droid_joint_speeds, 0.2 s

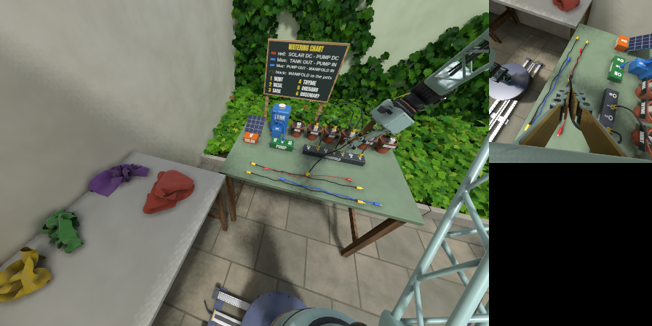R joints 15 43 91 29 67 42, 799 -55 245, -14 51 -85, 96 27 0, 5. Torso joints 152. Base. Camera 56 235 782, 65 22 -73, 31 -95 0

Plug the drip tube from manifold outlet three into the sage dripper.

[-0.02, 0.00, -0.02, 0.00, 0.01, 0.02, 1.00, 0.000, 0.000, 0.000, 0.00]
